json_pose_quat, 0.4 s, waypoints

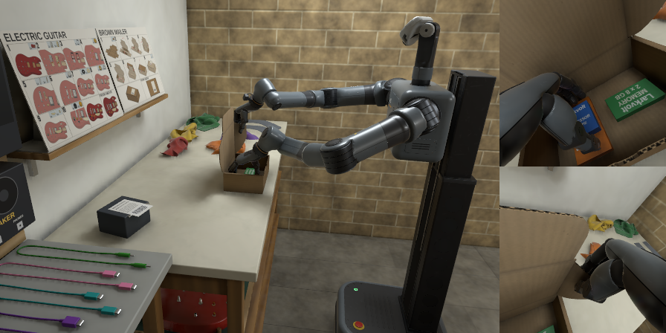R 734 -97 1023, 13 15 -98, 75 -66 0, 0, tips 17 39 123, 24 53 124, 6 53 123, -13 53 120. L 667 64 877, 3 -18 -98, -100 -6 -1, 74, tips 17 -1 123, 28 -92 125, 6 -92 125, -17 -92 121. Base. Camera 364 1425 1465, 19 -91 -37, -98 -21 2
{"right": {"position": [0.734, -0.097, 1.023], "rotation": [0.042, -0.907, -0.410, -0.088], "gripper": 0.000, "thumb": [0.017, 0.039, 0.123], "index": [0.024, 0.053, 0.124], "middle": [0.006, 0.053, 0.123], "ring": [-0.013, 0.053, 0.120]}, "left": {"position": [0.667, 0.064, 0.877], "rotation": [0.056, 0.726, -0.682, 0.070], "gripper": 0.074, "thumb": [0.017, -0.001, 0.123], "index": [0.028, -0.092, 0.125], "middle": [0.006, -0.092, 0.125], "ring": [-0.017, -0.092, 0.121]}, "base": [0.000, 0.000, 0.000]}

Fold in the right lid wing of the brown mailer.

{"right": {"position": [0.737, -0.096, 1.024], "rotation": [0.045, -0.905, -0.414, -0.084], "thumb": [0.017, 0.038, 0.123], "index": [0.024, 0.054, 0.124], "middle": [0.006, 0.054, 0.123], "ring": [-0.013, 0.054, 0.120]}, "left": {"position": [0.667, 0.064, 0.878], "rotation": [0.061, 0.725, -0.683, 0.067], "gripper": 0.046, "thumb": [0.018, -0.026, 0.122], "index": [0.027, -0.079, 0.125], "middle": [0.006, -0.084, 0.124], "ring": [-0.017, -0.089, 0.121]}}
